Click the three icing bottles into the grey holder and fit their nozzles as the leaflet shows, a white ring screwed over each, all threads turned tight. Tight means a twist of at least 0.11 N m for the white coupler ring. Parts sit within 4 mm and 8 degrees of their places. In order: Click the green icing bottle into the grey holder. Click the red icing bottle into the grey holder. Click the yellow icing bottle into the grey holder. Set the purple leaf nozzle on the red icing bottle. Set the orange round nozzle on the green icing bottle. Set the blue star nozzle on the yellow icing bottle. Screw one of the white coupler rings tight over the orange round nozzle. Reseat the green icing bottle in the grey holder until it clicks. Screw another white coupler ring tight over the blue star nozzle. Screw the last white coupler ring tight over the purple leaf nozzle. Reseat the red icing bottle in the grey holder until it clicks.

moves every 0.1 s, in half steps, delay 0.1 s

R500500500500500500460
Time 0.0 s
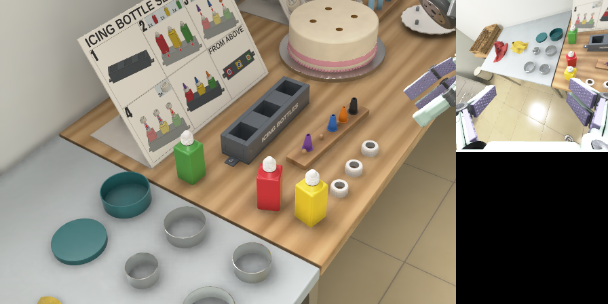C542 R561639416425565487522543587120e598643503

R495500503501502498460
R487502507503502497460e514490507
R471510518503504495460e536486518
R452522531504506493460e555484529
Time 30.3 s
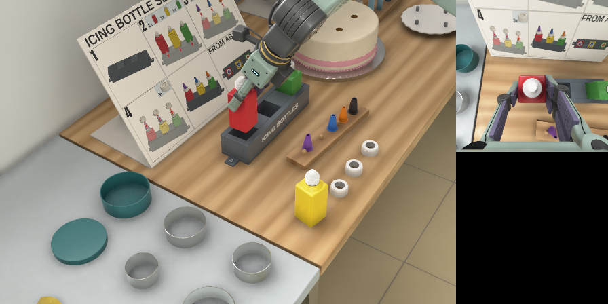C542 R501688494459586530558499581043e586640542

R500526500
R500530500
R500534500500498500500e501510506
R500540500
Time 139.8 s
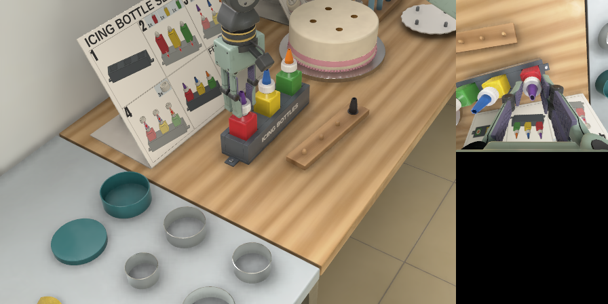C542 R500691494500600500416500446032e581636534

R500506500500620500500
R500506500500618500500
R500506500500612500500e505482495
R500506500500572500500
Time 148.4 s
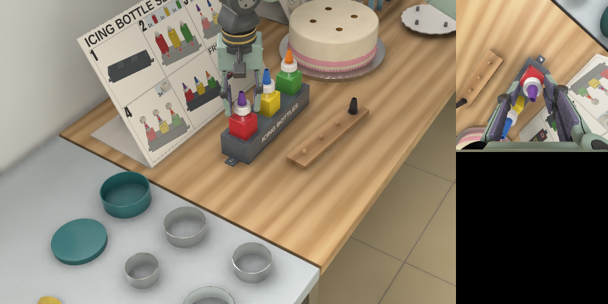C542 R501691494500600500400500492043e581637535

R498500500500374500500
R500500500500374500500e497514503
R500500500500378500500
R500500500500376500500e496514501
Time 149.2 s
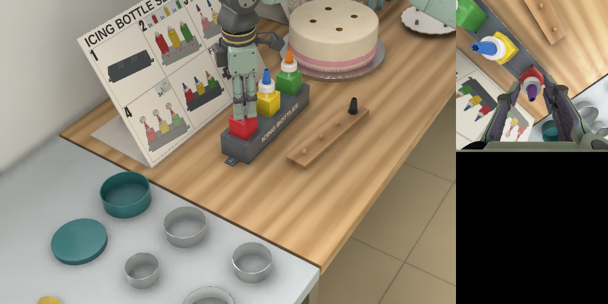C542 R500691494500600500530500405043e579645536

R498500500500374500500
R498500500500374500500e496512499
R500500498500374500500
R500500500500376502500e498506500
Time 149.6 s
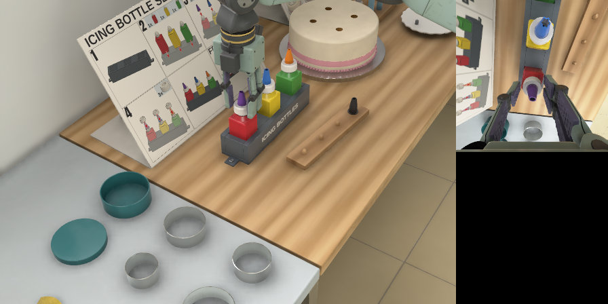C542 R500691494501600500593499463043e578648536

R500502500500374500500
R500500500500376500500e498504499
R501500498500374500500
R500500500500376500500e500508502
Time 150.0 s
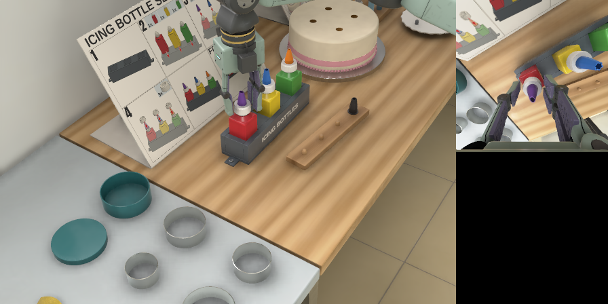C542 R500691494500600500581500559043e577650536

R500500500500374500500
R500500500500376500500e498504499
R502500500500402500480
R500500502500450500500
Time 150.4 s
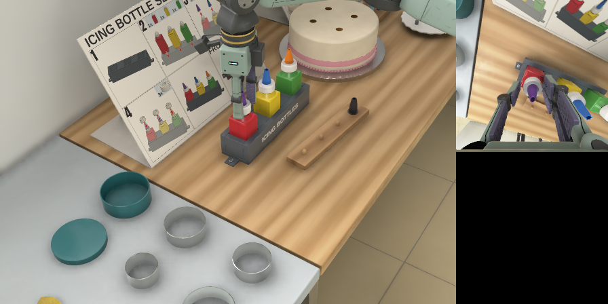C542 R500691493500600500515500599043e577651536

R500500500
hold
R500500500500500500500
hold
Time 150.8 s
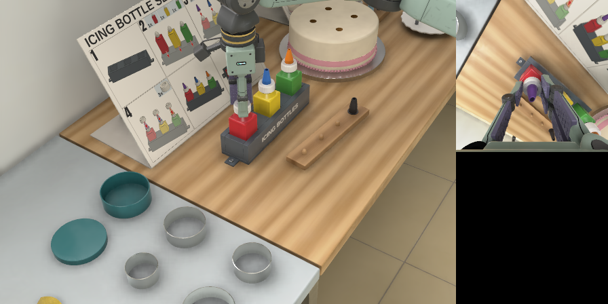C542 R500691494500600500493500600033e577652536

R500500500500526500500
R500500500500574500500e502496501
R500500500500610500500
R500500500500624500500e502488500
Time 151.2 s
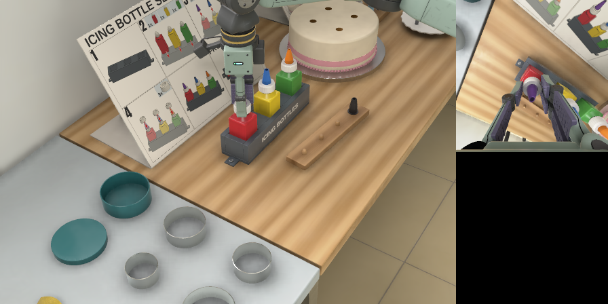C542 R500691494500600500516500599032e577652536

R500500498500624500500
R500500498500624500500e502488500
R500500500500624500500
R500500500500626500500e502488500
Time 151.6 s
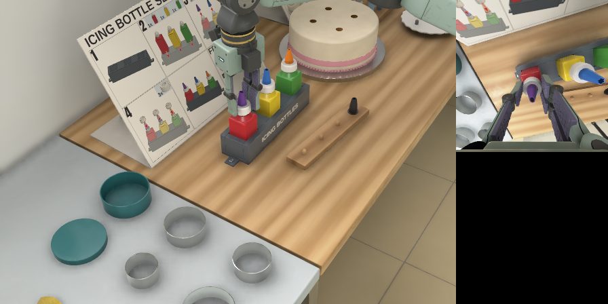C542 R500691494500600500586500550032e577650536

R500500500500624500500
R500500498500626500500e504486499
R500500498500626500500
R500500498500624500500e504486499
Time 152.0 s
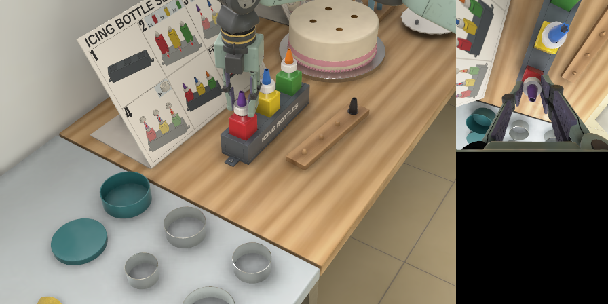C542 R500692494500600500593500463032e578648536

R500500500500626500500
R500500500500624500500e504484499
R500500500500626500500
R500500500500624500500e504486499
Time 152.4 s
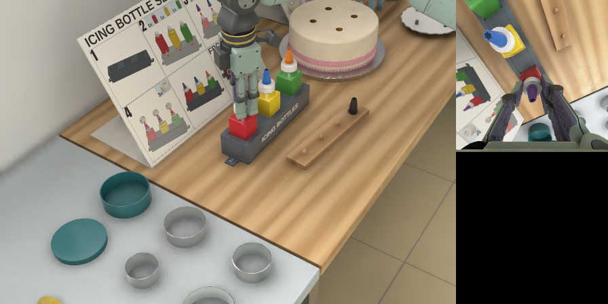C542 R500692494500600500529500404032e579645536

R500500498500626500500e503482497
R500500500500624500500
R500500500500626500500e505482497
R500500500500624500500
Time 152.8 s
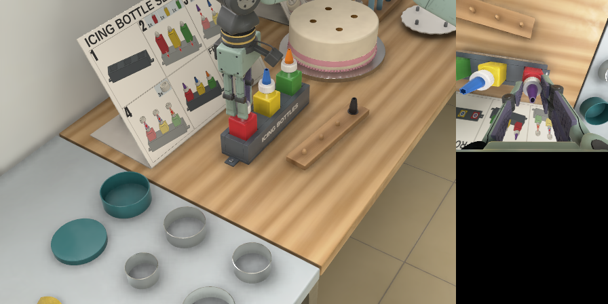C542 R500692494500600500435500424032e580641535

R500500500500624500500e505478495
R500500500500624500500
R500500500500626500500e507476496
R500500500500624500500
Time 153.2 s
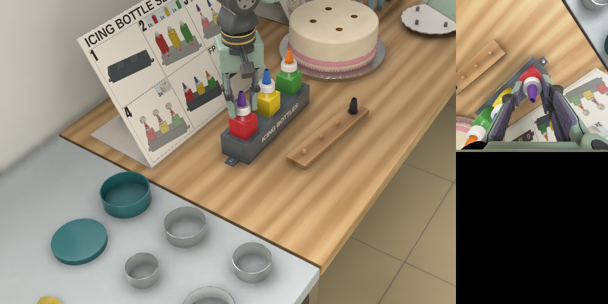C542 R500692494500600500400500493032e580638535

R500500498500596500500
R500500500500550500500
R500500500
R500500500500504500500
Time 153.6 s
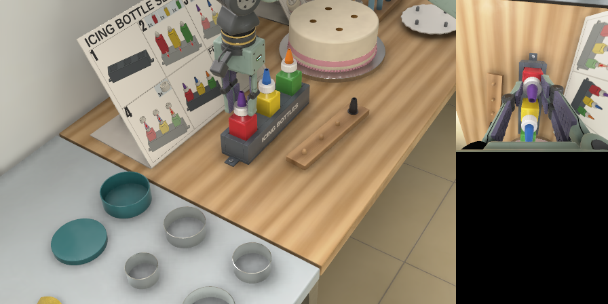C542 R500692494500600500416500554033e581635534

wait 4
R500502500
hold
hold
R500500500500502500528
hold
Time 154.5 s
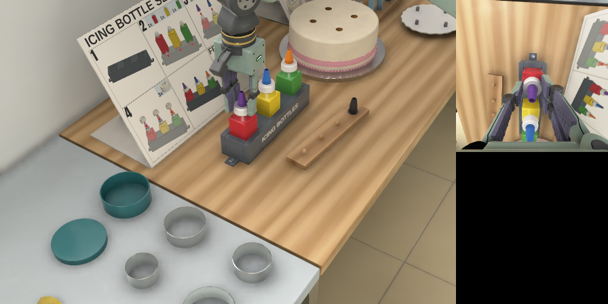C542 R500692494500600500417500555033e581635534

R500498500500504500500
R500498500500506500500
hold
R500500500500502500500
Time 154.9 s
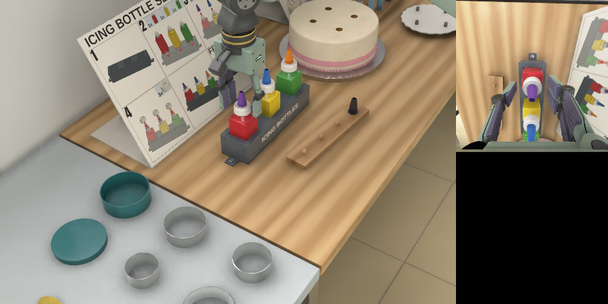C542 R500692494500600500418500558060e581635534

hold
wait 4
R498512500e502498500
R498526500
R500544500
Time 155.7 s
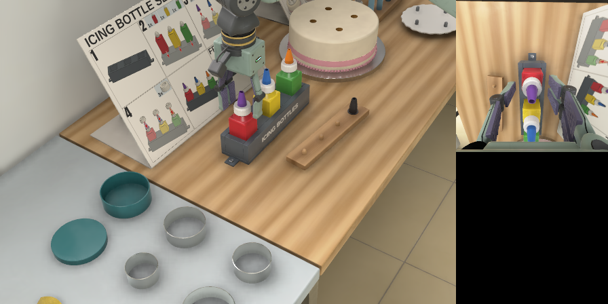C542 R500694494500600500419500558060e581635534

R500552500
R500548502
R500534500
R500516500
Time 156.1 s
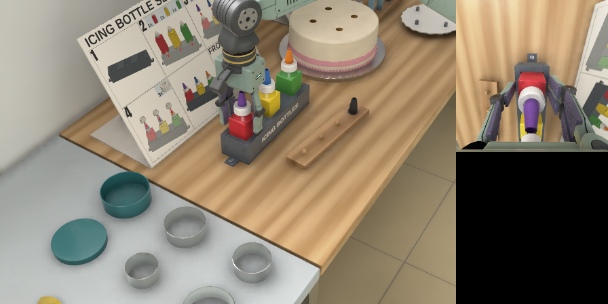C542 R500703494500600500418500558061e580639535

hold
R500500500
R500500500500500500471
hold
hold
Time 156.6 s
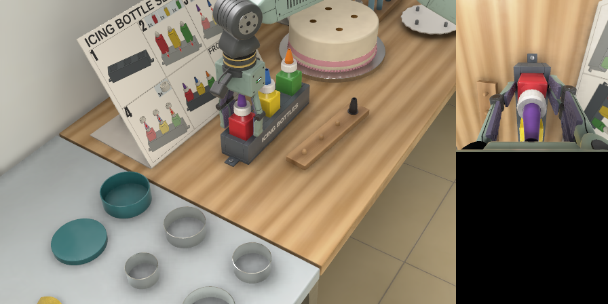C542 R500704494500600500419500558059e580640536

hold
hold
hold
hold
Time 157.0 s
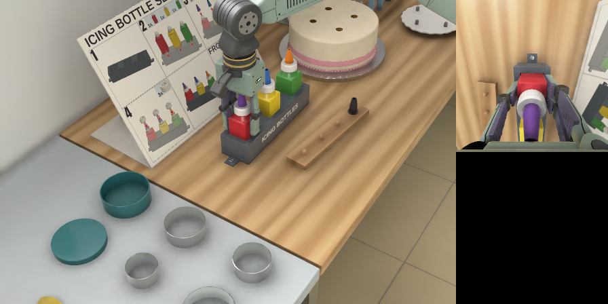C542 R500704494500600500419500558045e580640536

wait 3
R500488500
R500476500
R500474500
R500486500
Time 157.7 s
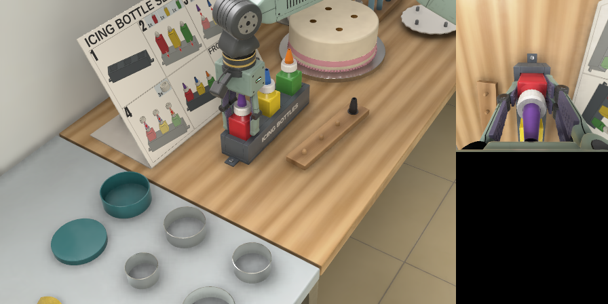C542 R500703494500600500419500558044e580640536

R500510500e500498498
R500522500e500502500
R502524500
R500524500
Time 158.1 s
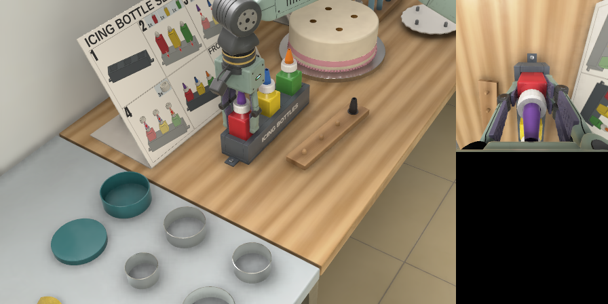C542 R500703494501600500418500558044e580639535

R500526500
R500530500
R500530500
hold
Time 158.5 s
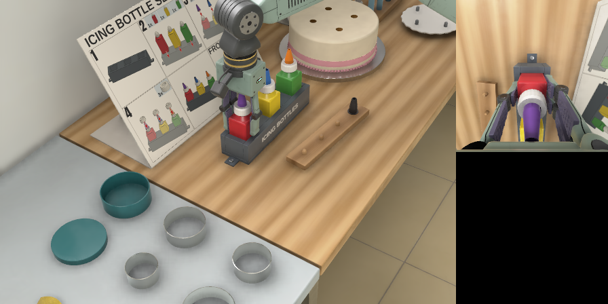C542 R500704494499600500419499558044e580640536

hold
R500510500
R500494500500500500500
R500490498
hold
